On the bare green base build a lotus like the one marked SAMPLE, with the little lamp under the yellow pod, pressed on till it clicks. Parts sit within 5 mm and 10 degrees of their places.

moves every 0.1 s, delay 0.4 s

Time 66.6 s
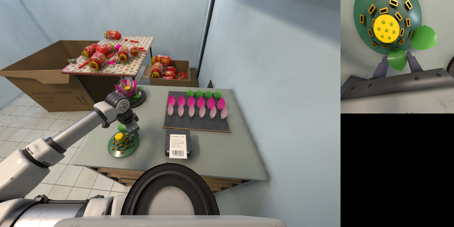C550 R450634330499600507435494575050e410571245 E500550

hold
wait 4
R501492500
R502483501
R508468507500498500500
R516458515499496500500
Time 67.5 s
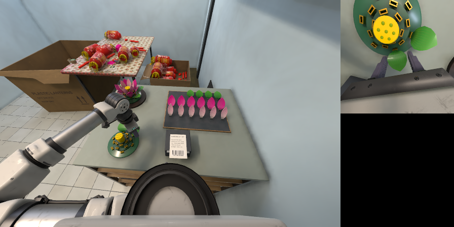C550 R450634330499600506435494575055e410572245 E500550

R529461526499492500500
R540472536499489499500
R548486543499488499500
R550495546499487499500
R551499546499486499500
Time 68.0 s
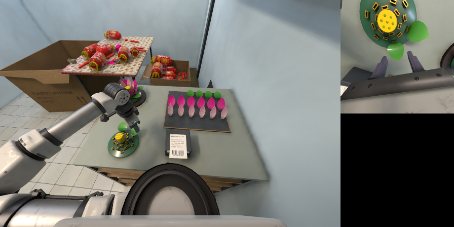C550 R453623333499600506432495574055e411565250 E500550

R551499547499486499500
R552500547500487499500
R552500547500487499500
R551500547500486499500
R551500547500486499500
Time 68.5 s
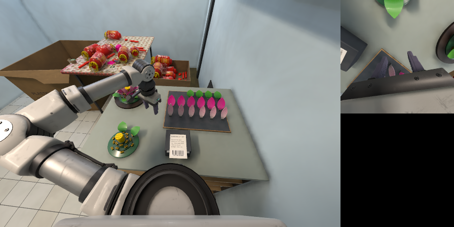C550 R474615352499600504420496559055e419556283 E500550

R551501548500486499500
R551502548499487499500
R551508548499487499500
R549516546500487499500
R542527540500488500500
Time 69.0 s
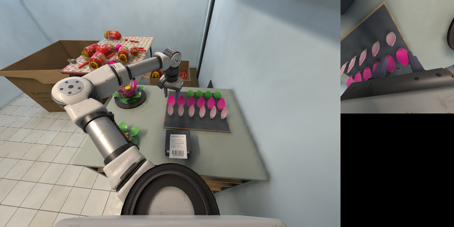C550 R503615378499600502407498536055e440555313 E500550

R533532533501491500500
R521527521501494500500
R510517512501497500500
R502507505
hold
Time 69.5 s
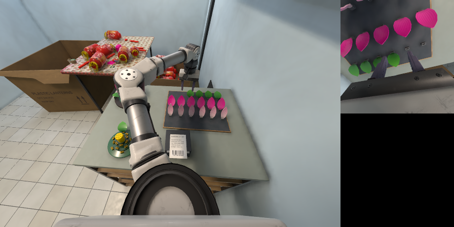C550 R528620401500600500401500514055e469560333 E500550

hold
R499501500
hold
hold
R499504501499499501500
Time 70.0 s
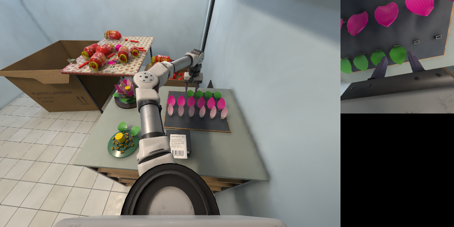C550 R534628407500600500400500508055e478565336 E500550

R499509502
R499515501499500501500
R499517500
R500513500
R500508500
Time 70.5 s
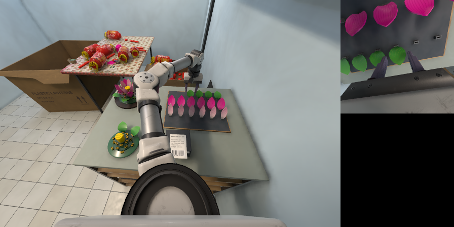C550 R534629408499600500400499507055e478566337 E500550

hold
R500501500
hold
R500500500500500500494
R500500500
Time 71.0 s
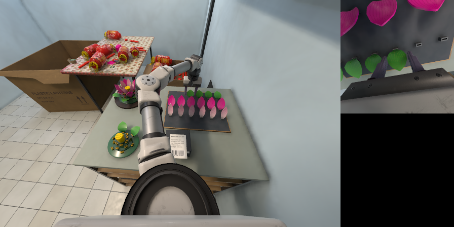C550 R533636408498600499400499508055e479569337 E500550

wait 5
R500500500500500500494
hold
R500500500500500500494
hold
hold
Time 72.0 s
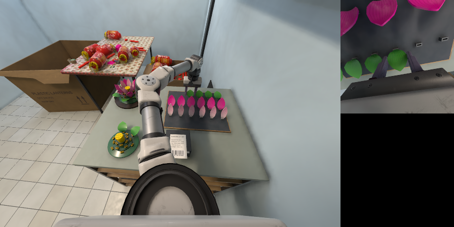C550 R533636408498600499400499508050e479569337 E500550

R500493500
R500484500
R498467499
R496455495500502500500
R489449486500508500500
R480453475500514500500
R469468464499520500500e454483479
R461484455499524499500e443492473
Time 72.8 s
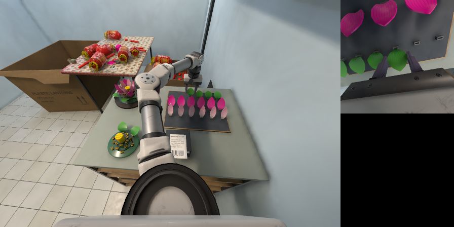C550 R533629407499600499400499508050e479566337 E500550

R457497450499527499500
R456500448499528499500
R456501447499529499500
R456501447499529499500
R456502447500529499500
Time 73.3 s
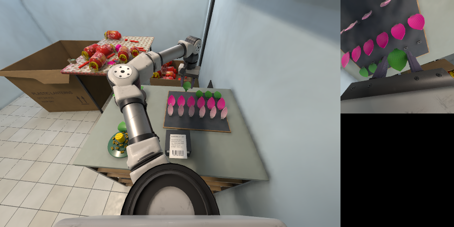C550 R522610394499600500406499534050e461555328 E500550

R456501448500529500500
R456501448500529500500
R457501448500529499500
R457501448500529499500
R456502448500529499500
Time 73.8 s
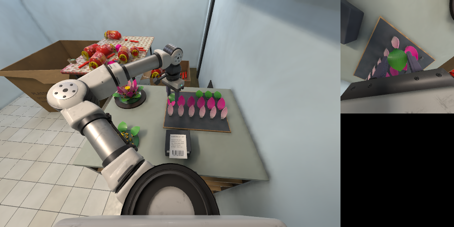C550 R500610367501600500434500575050e433556306 E500550

R456506448500528500500
R456513448500528500500
R458526451500527500500
R462537455500526499500
R469540463500521499500
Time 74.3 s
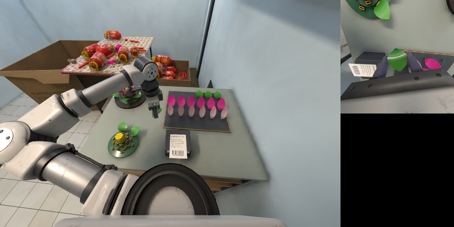C550 R478610341502600501479499598050e415563275 E500550

R477537473500515500500
R486526484500509501500
R494514492500505500500
R498505497
hold
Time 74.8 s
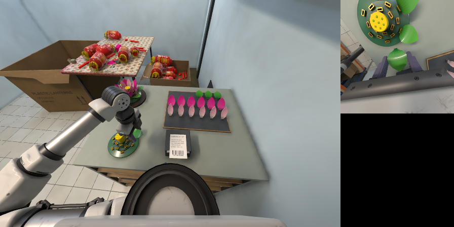C550 R458623317504600501523499597050e411580240 E500550

hold
hold
hold
hold
R500502500
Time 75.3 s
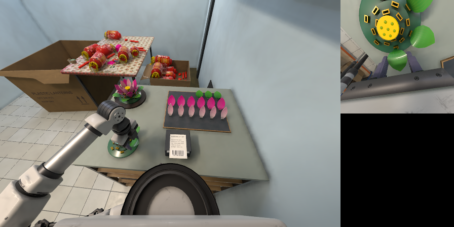C550 R454631312504600500532499595050e412585232 E500550

R500503500
R501503500
R501503500
R500503501
R500504500
R500505500
R500506500
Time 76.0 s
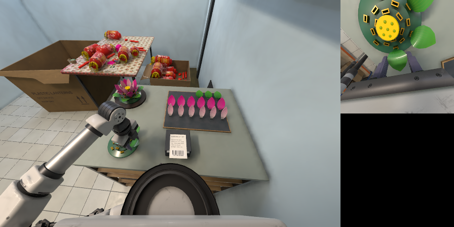C550 R454632312504600500532499595050e412585232 E500550

hold
R500502500
hold
hold
hold
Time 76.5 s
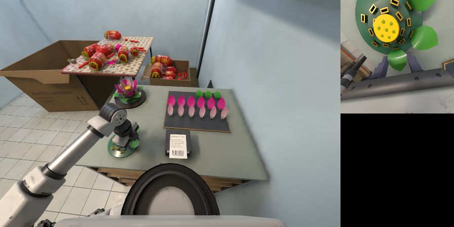C550 R454634312504600500532499595050e412586232 E500550

R500500500500500500510
R500500500500500500505
hold
hold
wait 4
R500493500
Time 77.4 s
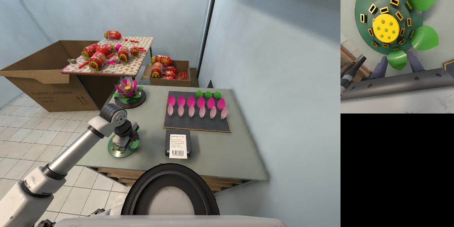C550 R454635312504600500532499595055e412587232 E500550

R500484501
R504469504500502501500
R511460510500504500500
R522461520500509500500e495458534
R532471530501513500500
R540484539501516501500
R546495544500518500500
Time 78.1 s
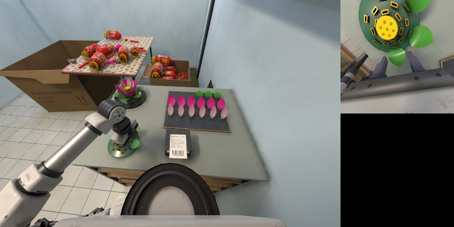C550 R454630312504600500532499595055e412583233 E500550

R548499547500519500500
R549500547501519500500
R548500547502519501500
R548500547501519501500
R548500547501519500500
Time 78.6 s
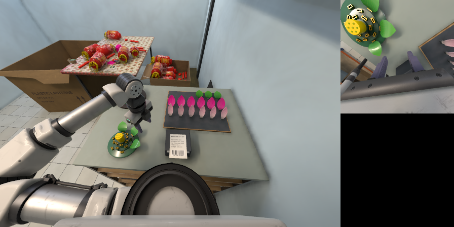C550 R471615329503600500553498585055e411569261 E500550

R549500547501519500500
R548500548502520500500
R548499548502520500500
R548500548501519500500
R548500548501519500500
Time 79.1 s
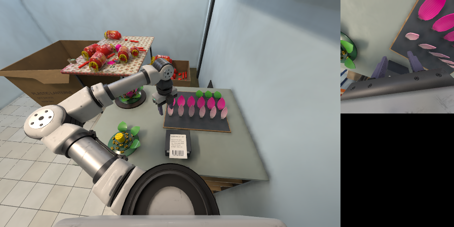C550 R496615353502600500578499562055e425566298 E500550

R548500548502519500500
R547502548502519501500
R547509547501519501500
R546517546501518500500
R539527540501516500500
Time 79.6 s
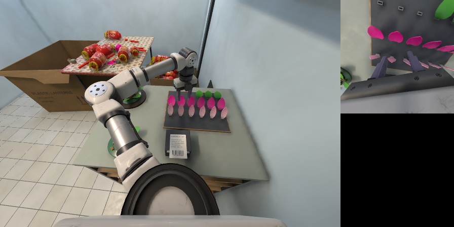C550 R521615378501600499595499532055e449566323 E500550

R530531533502513500500
R518526521502508500500
R509516512501504500500
R501507505
hold
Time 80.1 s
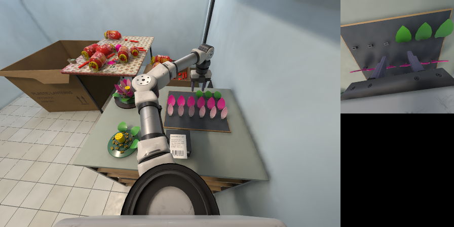C550 R542619399500600499600500503055e480569337 E500550

hold
hold
R500504501500500501500
R500509501
R500515501
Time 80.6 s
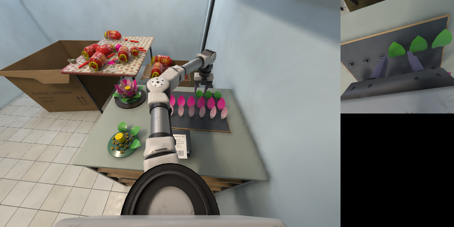C550 R549628406500600500600500492055e489573339 E500550

R500517501
R500514501
R500508500
R499503500
R500501500
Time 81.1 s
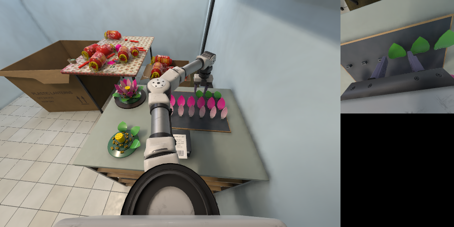C550 R549632406499600500600501492055e489574339 E500550

hold
R500500500500499500494
hold
hold
hold
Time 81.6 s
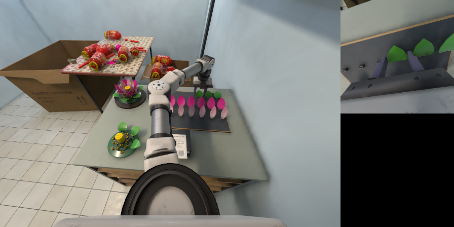C550 R549636407499600500600501492055e489576339 E500550

hold
R500500500500501500494
hold
R500500500500500500494
hold
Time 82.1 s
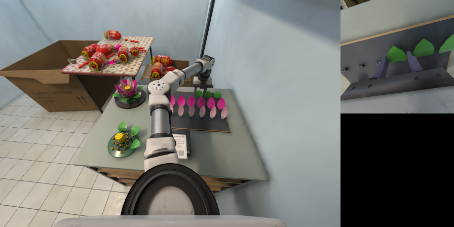C550 R549636407499600500600501493050e489576339 E500550

hold
R500492500
R500482499
R497464496500497500500
R491452491500492500500
R480448480499482500500
R468455469499472500500
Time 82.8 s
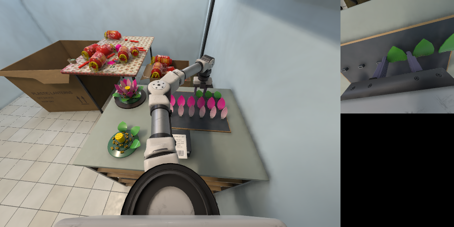C550 R549636407499600500600501493050e489576339 E500550

R457472459499463500500
R451488453498457500500
R449498450497454500500e435498470
R448500449497453500500
R448501449498453500500
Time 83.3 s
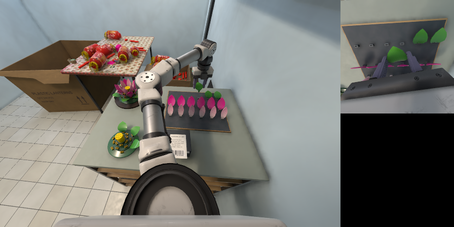C550 R542613399499600501599501516050e478564336 E500550

R448502449498453501500
R449501450498454501500
R449501450498454501500
R448501450498453500500
R448501450498453500500
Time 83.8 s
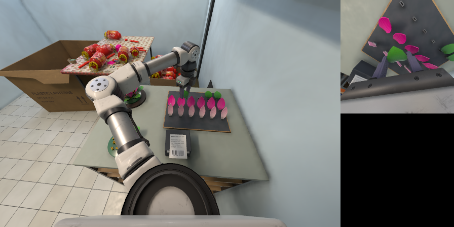C550 R517610374499600499558501582050e446561320 E500550

R448501450498453501500
R449501450498454501500
R449501450498454501500
R449501450498454501500
R448504451499453502500
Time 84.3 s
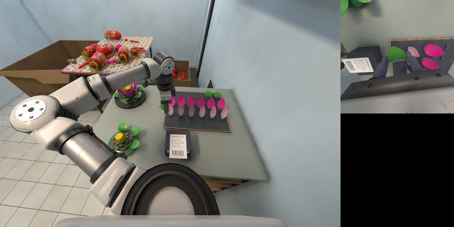C550 R493610351500600498488502599050e423557291 E500550

R449508451499453502500
R450521453499455502500
R454533456498458502500e508513431
R462540464499466501500
R471539473499474501500
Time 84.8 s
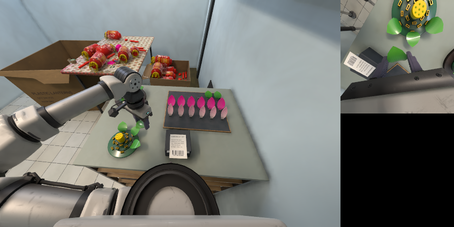C550 R465611323500600496415502552050e414553251 E500550

R482528483499484501500
R491515491500492501500
R497505497
hold
hold
